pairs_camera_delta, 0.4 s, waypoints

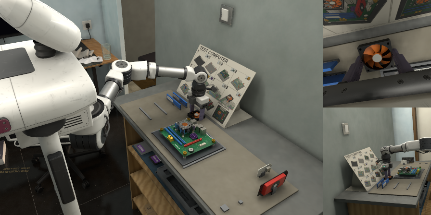R 176 35 1408, 0 84 55, 53 46 -71, 65. Base. Camera 827, 0 -84 -55

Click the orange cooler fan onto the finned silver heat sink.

position x=-8 y=-46 z=-49 grip=-10 | base forward=+0 left=+0 turn_left=+0.0
